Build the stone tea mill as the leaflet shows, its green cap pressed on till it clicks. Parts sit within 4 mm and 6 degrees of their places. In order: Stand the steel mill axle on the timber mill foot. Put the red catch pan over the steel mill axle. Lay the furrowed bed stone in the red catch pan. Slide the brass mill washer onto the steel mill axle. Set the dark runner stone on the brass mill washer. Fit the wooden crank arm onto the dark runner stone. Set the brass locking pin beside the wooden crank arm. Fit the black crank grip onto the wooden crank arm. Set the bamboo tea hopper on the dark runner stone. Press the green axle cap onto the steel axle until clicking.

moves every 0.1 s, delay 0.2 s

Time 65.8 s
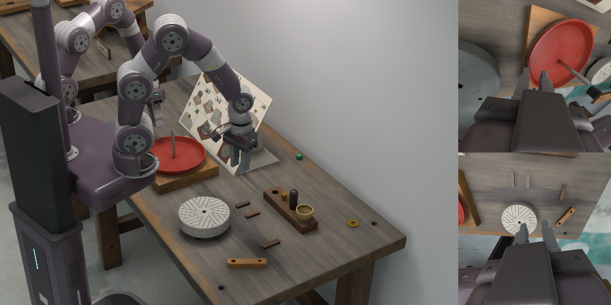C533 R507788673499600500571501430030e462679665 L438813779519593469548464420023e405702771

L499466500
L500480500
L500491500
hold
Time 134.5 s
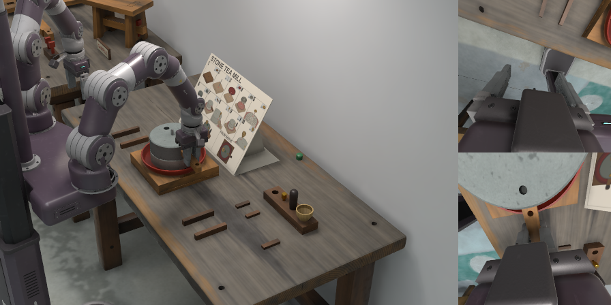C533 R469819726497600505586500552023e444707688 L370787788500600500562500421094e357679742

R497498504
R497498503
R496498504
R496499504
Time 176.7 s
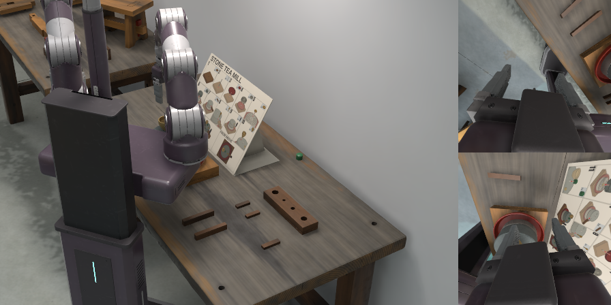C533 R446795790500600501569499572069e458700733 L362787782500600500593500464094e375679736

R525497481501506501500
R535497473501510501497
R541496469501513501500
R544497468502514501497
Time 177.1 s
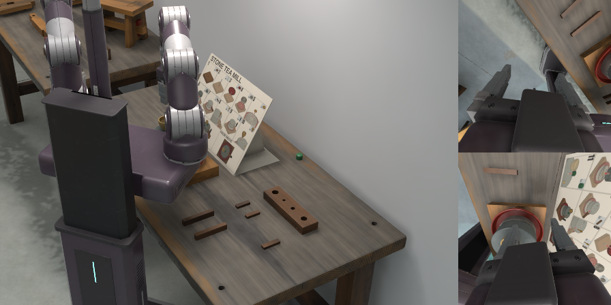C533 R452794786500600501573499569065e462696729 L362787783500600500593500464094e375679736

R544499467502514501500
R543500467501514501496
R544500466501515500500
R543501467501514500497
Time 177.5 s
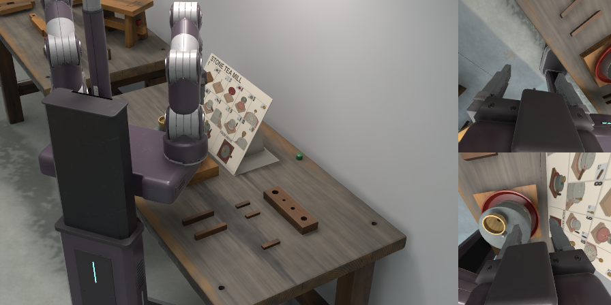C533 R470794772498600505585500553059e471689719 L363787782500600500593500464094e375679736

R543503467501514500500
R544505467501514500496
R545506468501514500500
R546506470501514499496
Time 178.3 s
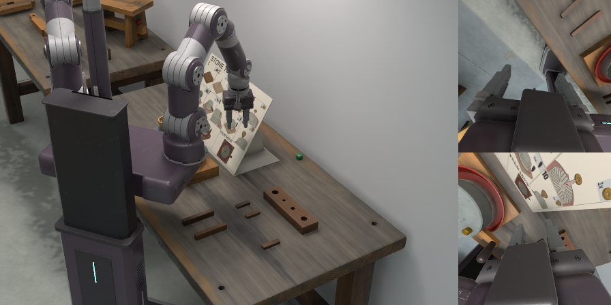C533 R509798746498599511599501512044e487686704 L363787782500600500593500464094e375679736

R552516492501513499500
R551518499501514499497
R550520507502514499500
R548522513502513498500
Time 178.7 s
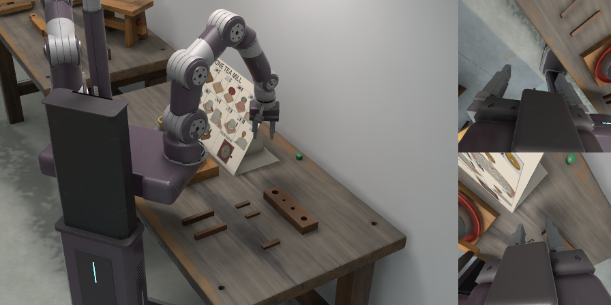C533 R531804740500599514600501491044e500691704 L363787782500600500593500464094e375679736

R543524521502512498500
R536527527502512498500
R528529533502508498500
R521530537501503499500
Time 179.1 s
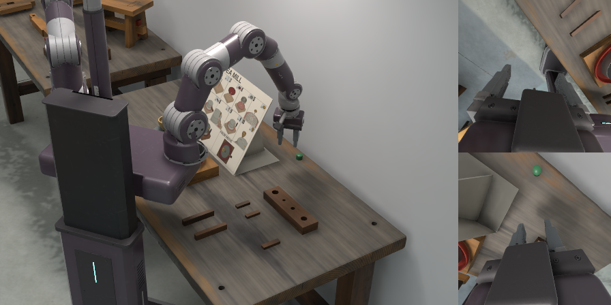C533 R551814745503599515596501472041e514703710 L363787782500600500593500464094e375679736

R514532536501501499500
R508532533
R504525523
R501517512
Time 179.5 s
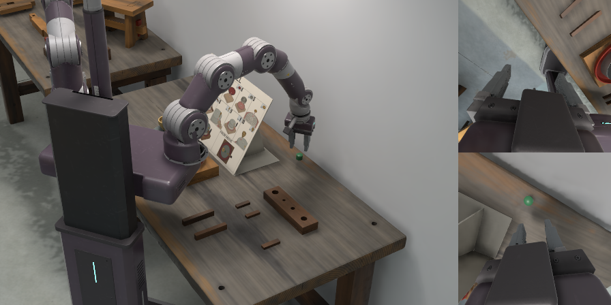C533 R561827761505599515593501464041e522721720 L363787782500600500593500464094e375679736

R500508505
hold
R499499500
hold
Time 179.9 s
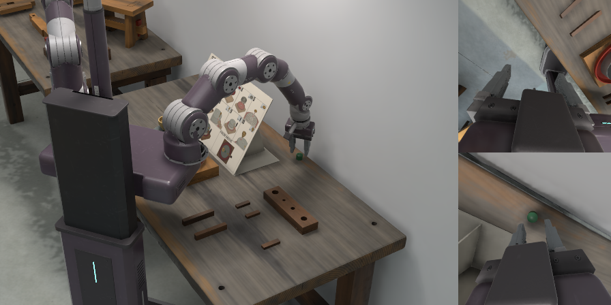C533 R563836767506599516593500464041e523730725 L363787782500600500593500464094e375679736

hold
hold
R499499500
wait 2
R499499499
hold
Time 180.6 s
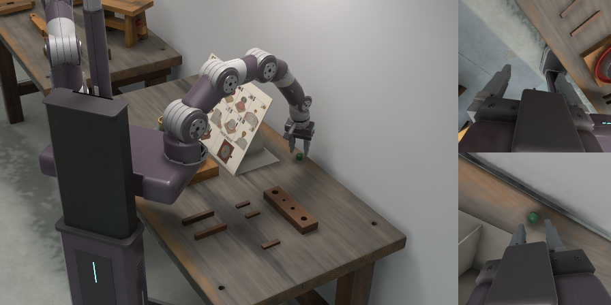C533 R562836768506598516593500464041e523730725 L363787782500600500593500464094e375679736

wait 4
R500503503
R501508506
R501515507
R501519507
R501516505
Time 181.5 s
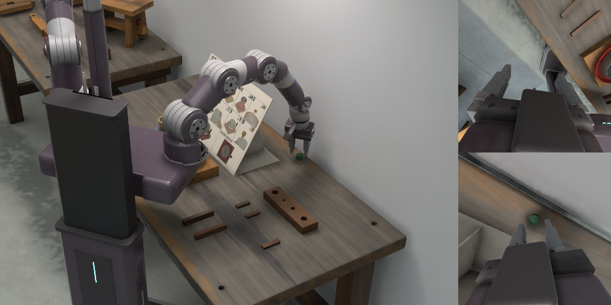C533 R562838769506599516593500464041e524732726 L363787782500600500593500464094e375679736

R501511502
R500505500
hold
hold
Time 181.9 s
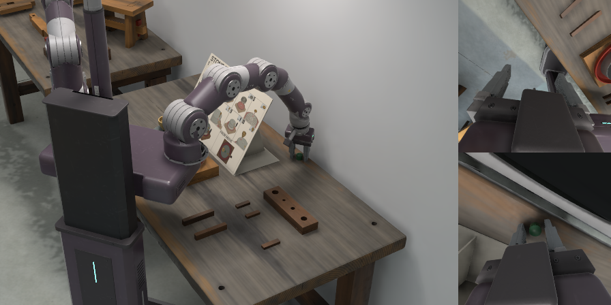C533 R563845771506599516593500464041e524739728 L363787782500600500593500464094e375679736

hold
R500502499500500500460
hold
R500502499
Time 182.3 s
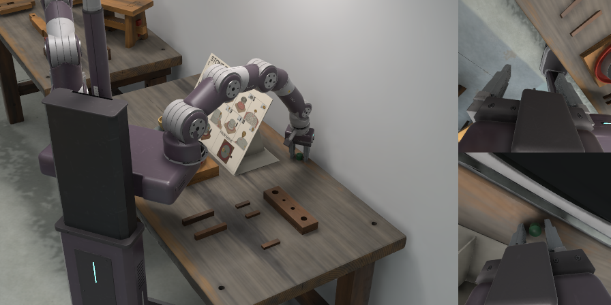C533 R563845771506598516593500464041e524740728 L363787782500600500593500464094e375679736

hold
hold
hold
R500495496
R500487491
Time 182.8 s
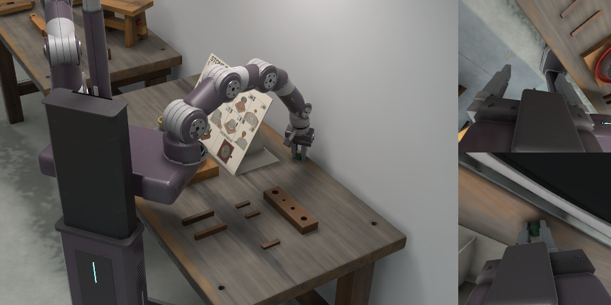C533 R563845772506599516593500464023e524740728 L363787782500600500593500464094e375679736

R499473482
R498463473
R494458466
R489459464
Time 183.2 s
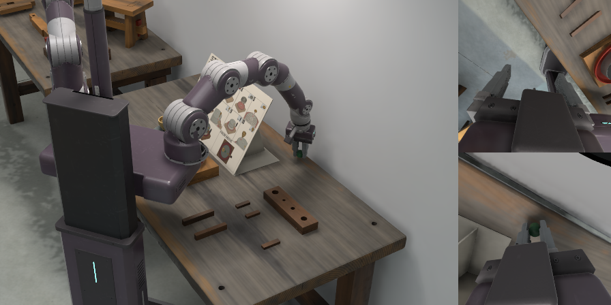C533 R563837766506598517593500464023e524733725 L363787783500600500593500464094e375679736

R482461465499497501500
R475463468499494501500
R467466473499491501500
R459470478499489501500
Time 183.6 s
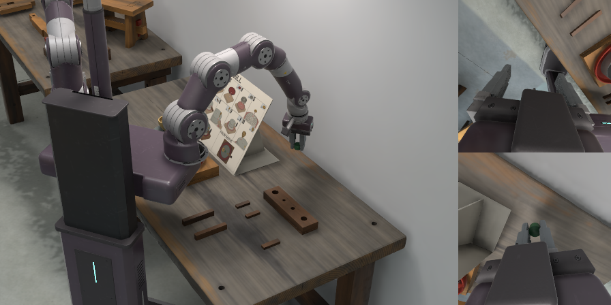C533 R557820751506598517594500467023e520713715 L363787782500600500593500464094e375679736

R454473483499488500500
R451475487499487501500
R448477492499487501500
R447478497500487501500
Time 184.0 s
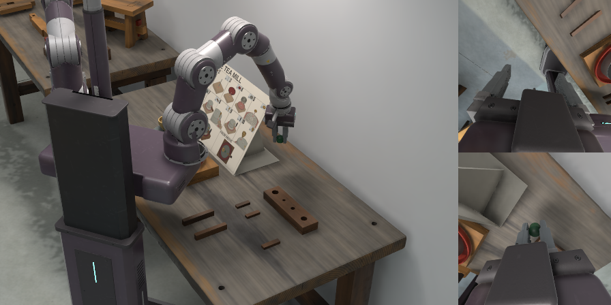C533 R540807743504598518599499483023e507697706 L363787782500600500593500464094e375679736

R447478503500486501500
R447479507500486502500
R449480511500487502500
R449480516500486501500e476486496 Le500501500
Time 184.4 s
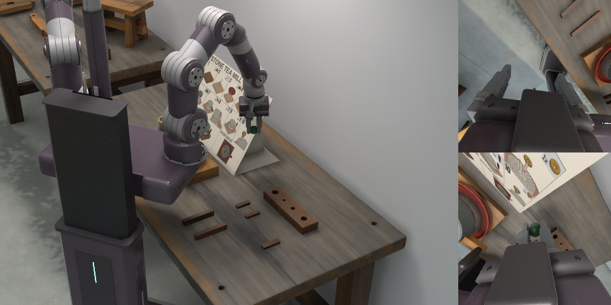C533 R517798742501598518600499503023e491687701 L363787782500600500593500464094e375679736

R448482518500486501500e479489498
R448485517500487502500e481493498
R447488516500486502500e483494500 Le500500501
R445492513500485501500
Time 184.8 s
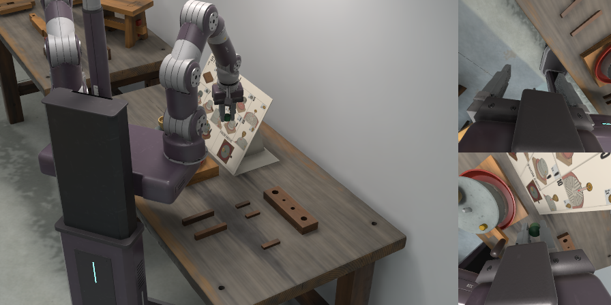C533 R495790749497599517597499522023e480681698 L363787782500600500593500464094e375679736

R444498508500485501500
R446502504500487502500
R452506501500489502500
R459510499501491502500
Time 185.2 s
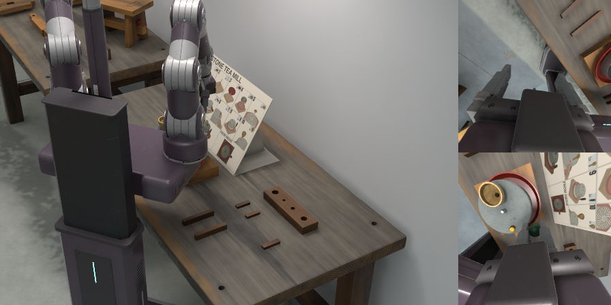C533 R472788754494599515591499542023e472679699 L363787782500600500593500464094e375679736

R466515497501494502500
R472519496
R482519497
R491516498
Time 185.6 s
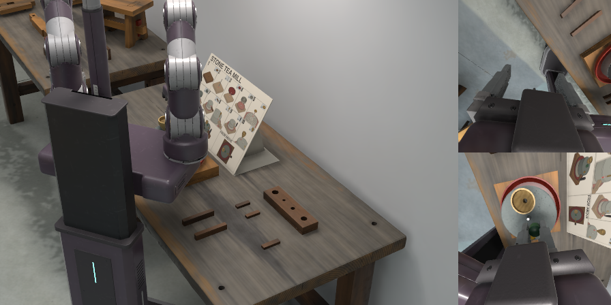C533 R455794753491598515585500552023e467681703 L362787782500600500593500464094e375679736

R496509499500500500500
R499502499
hold
hold
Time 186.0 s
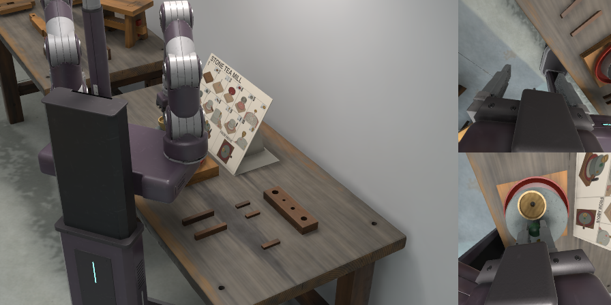C533 R451800753491598515585500552023e464684708 L362787782500600500593500464094e375679736

hold
hold
hold
R501500499
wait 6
R501500499
R501502499
R501504499
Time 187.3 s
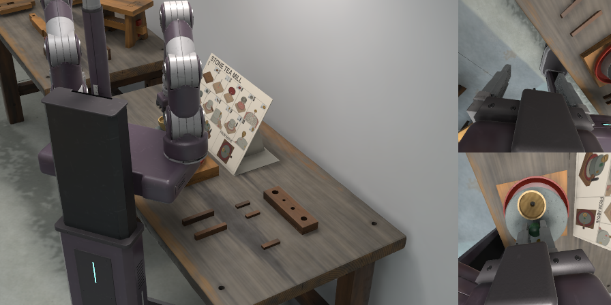C533 R452800753491598515585500552023e464684708 L362787782500600500593500464094e375679736

R502505499
R502505499
R501505499
R500505499
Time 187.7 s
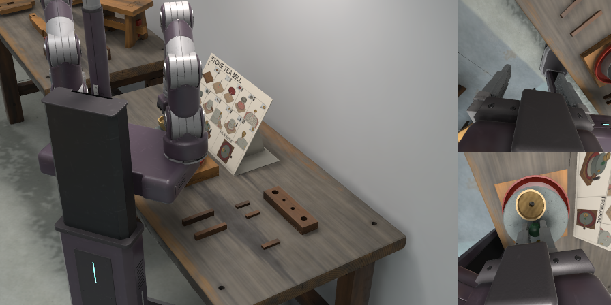C533 R452802753491598515585500552023e464685709 L362787782500600500593500464094e375679736

R500505499
R501505499
R501505499
R500504499
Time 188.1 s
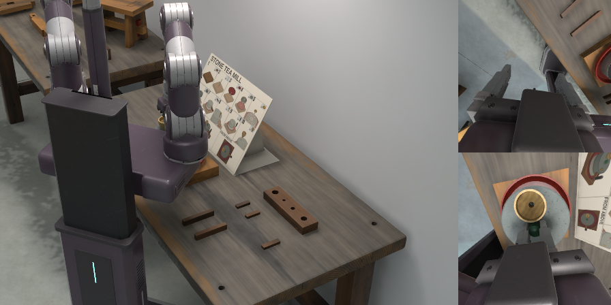C533 R452804753491598515585500552023e464687711 L362787782500600500593500464094e375679736

R500503499
R501503499
R501503499
R500502498
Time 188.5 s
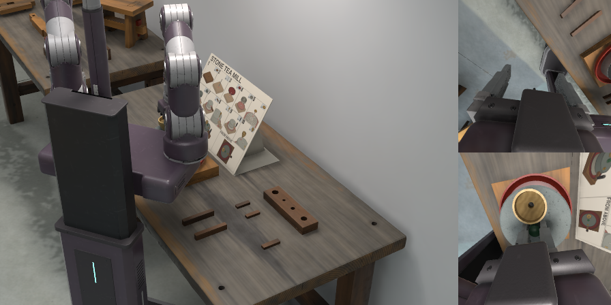C533 R452806753491598515585500552023e463688712 L362787782500600500593500464094e375679736

R500503498
R501504498
R501505498
R501506499
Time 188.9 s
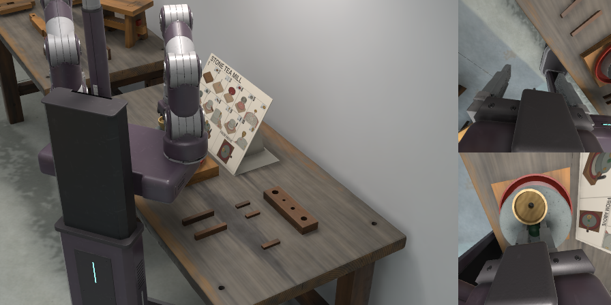C533 R452807753491598515585500552023e463689712 L362787782500600500593500464094e375679737

hold
R501500500500500500500
R501500499
hold
hold
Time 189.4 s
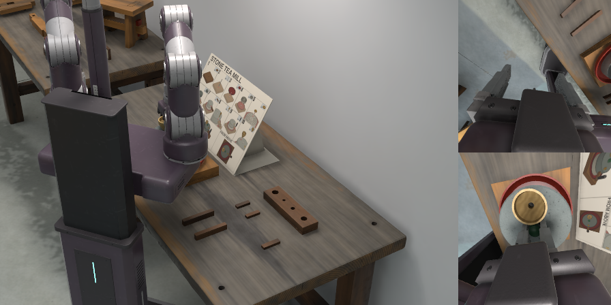C533 R452807753491598515585500552023e463689712 L362787782500600500593500464094e375679737

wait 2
R501498498
R501497498
R500497499499500500500
hold
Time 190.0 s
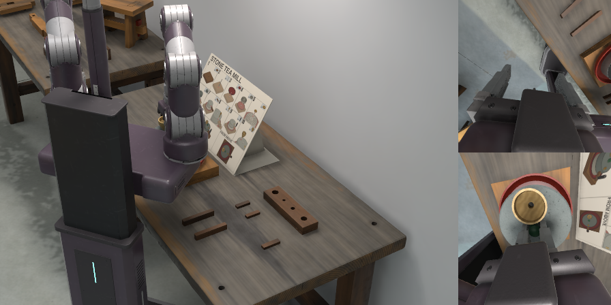C533 R452807753491598515585500552023e463689712 L362787782500600500593500464094e375679736

hold
hold
R500499499
hold
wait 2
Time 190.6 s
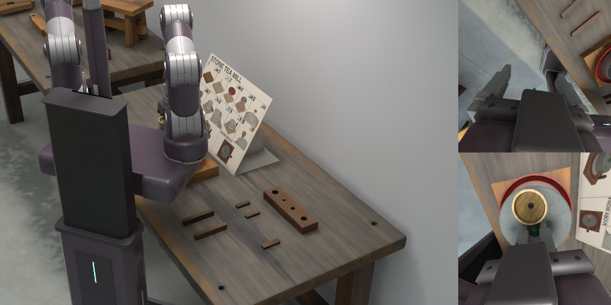C533 R452807753491599515585500552023e463689712 L363787782500600500593500464094e375679736

R501499498500500500514
hold
hold
hold
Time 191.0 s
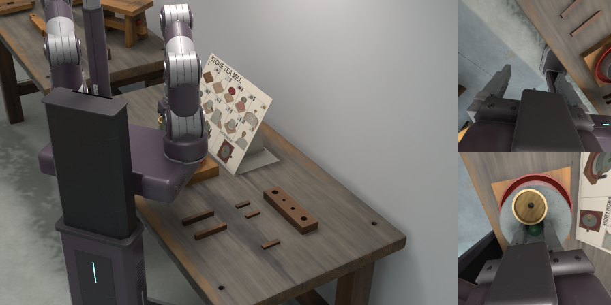C533 R452807753491599514585500552037e463689712 L362787782500600500593500464094e375679736

R500497499
R501490499
R502482499
R503474499
R510469499500502500500
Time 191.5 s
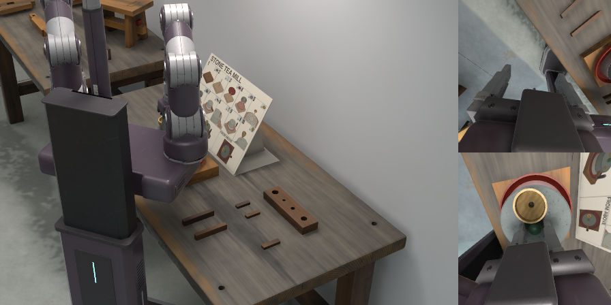C533 R452805753491599514585500552037e464687711 L362787782500600500593500464094e375679736

R526471499499506499500
R542476499498510499500
R554480500498515499500
R561485498497518498500
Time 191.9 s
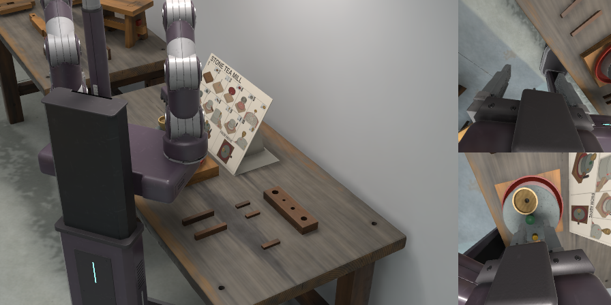C533 R458793752492599515587500549037e467681702 L362787782500600500593500464094e375679737

R564489495496519498500
R563492490496520498500
R562495482495521498500
R559497473495521498500
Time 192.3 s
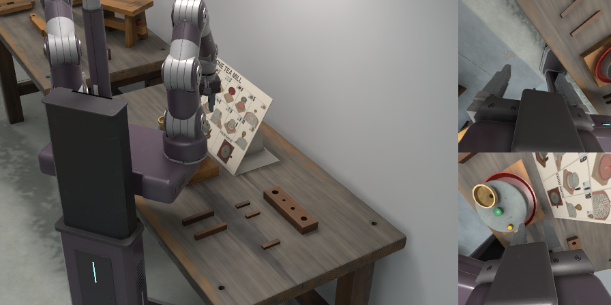C533 R483786752496599512597501525037e474679698 L363787782500600500593500464094e375679737

R554501465496521499500
R550503459496521499500
R546504453495520499500
R541505453496518499500
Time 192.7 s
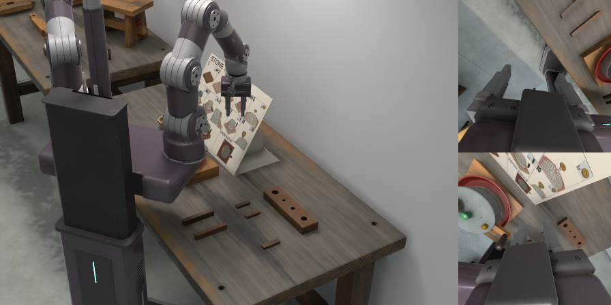C533 R508784742499600507600502494037e482678696 L363787782500600500593500464094e375679737

R536505457496515499500
R528504465497510500500
R519503476498505500500
R511502486
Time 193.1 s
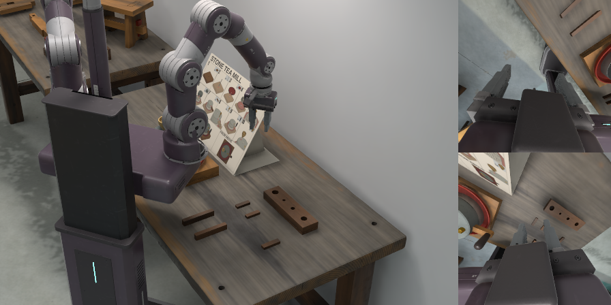C533 R526786723500600502595501468037e489679692 L363787782500600500593500464094e375679737

R505501494
hold
hold
hold
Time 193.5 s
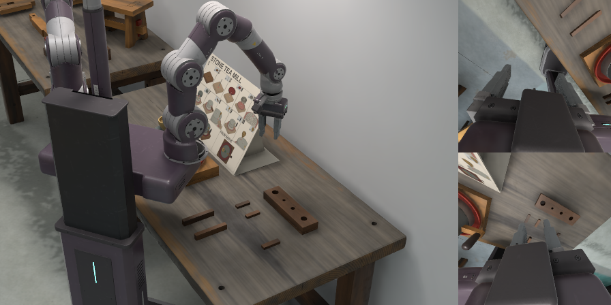C533 R531787716499600500593501464037e492680691 L363787782500600500593500464094e375679736

hold
hold
hold
hold
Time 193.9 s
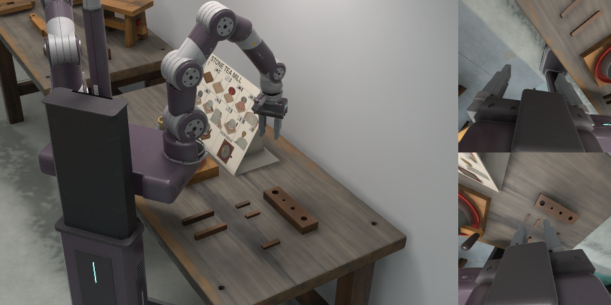C533 R531787716499600500593501464037e492680691 L363787782500600500593500464094e375679736

hold
hold
hold
hold
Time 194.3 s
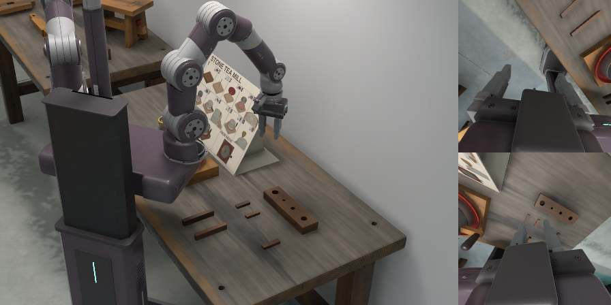C533 R531787716500600500593500464037e492680691 L363787782500600500593500464094e375679736

hold
hold
hold
hold
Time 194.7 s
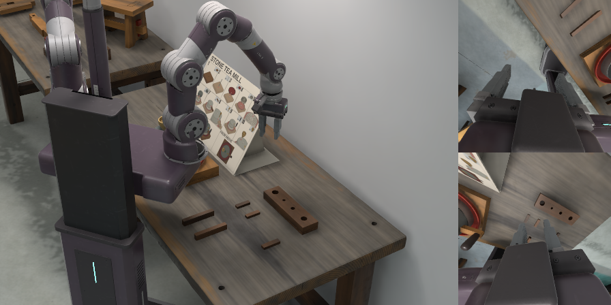C533 R531787716500600500593500464037e492680691 L363787782500600500593500464094e375679736

done
